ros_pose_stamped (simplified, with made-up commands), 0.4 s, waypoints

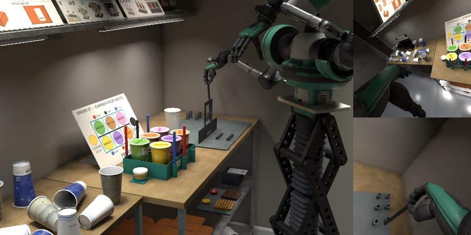R 98 -833 240, 4 -12 -99, 25 -96 13, 3, tips 16 44 121, 24 62 126, 6 63 126, -10 40 66, -21 39 59. L 412 178 530, 0 0 -100, -100 0 0, 96, tips 15 12 123, 21 -106 124, 4 -106 125, -13 -107 122, -28 -104 102. Base. Camera 1235 1631 754, -34 -90 -26, -94 35 -1
right_pose: {position: {x: 0.0976, y: -0.8329, z: 0.2397}, orientation: {x: 0.990, y: 0.127, z: 0.011, w: 0.063}}
right_gripper: {position: 0.0035}
right_thumb: {thumb_x: 0.0158, thumb_y: 0.0441, thumb_z: 0.1208}
right_index: {index_x: 0.0237, index_y: 0.0617, index_z: 0.1257}
right_middle: {middle_x: 0.0060, middle_y: 0.0633, middle_z: 0.1262}
right_ring: {ring_x: -0.0099, ring_y: 0.0399, ring_z: 0.0659}
right_little: {little_x: -0.0211, little_y: 0.0393, little_z: 0.0592}
left_pose: {position: {x: 0.4121, y: 0.1784, z: 0.5301}, orientation: {x: -0.707, y: 0.707, z: 0.000, w: 0.000}}
left_gripper: {position: 0.0960}
left_thumb: {thumb_x: 0.0151, thumb_y: 0.0120, thumb_z: 0.1231}
left_index: {index_x: 0.0211, index_y: -0.1057, index_z: 0.1242}
left_middle: {middle_x: 0.0040, middle_y: -0.1062, middle_z: 0.1253}
left_ring: {ring_x: -0.0125, ring_y: -0.1069, ring_z: 0.1215}
left_little: {little_x: -0.0281, little_y: -0.1044, little_z: 0.1022}
base: {forward: 0.0000, left: 0.0000, turn_left: 0.000}

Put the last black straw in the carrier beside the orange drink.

right_pose: {position: {x: 0.1507, y: -0.7836, z: 0.2829}, orientation: {x: 0.970, y: 0.233, z: 0.020, w: 0.069}}
right_gripper: {position: 0.0000}
right_thumb: {thumb_x: 0.0156, thumb_y: 0.0495, thumb_z: 0.1186}
right_index: {index_x: 0.0240, index_y: 0.0598, index_z: 0.1253}
right_middle: {middle_x: 0.0069, middle_y: 0.0600, middle_z: 0.1252}
right_ring: {ring_x: -0.0100, ring_y: 0.0401, ring_z: 0.0656}
right_little: {little_x: -0.0211, little_y: 0.0394, little_z: 0.0586}
left_pose: {position: {x: 0.4124, y: 0.1785, z: 0.5300}, orientation: {x: -0.707, y: 0.707, z: 0.000, w: 0.000}}
base: {forward: 0.0000, left: -0.0001, turn_left: 0.000}
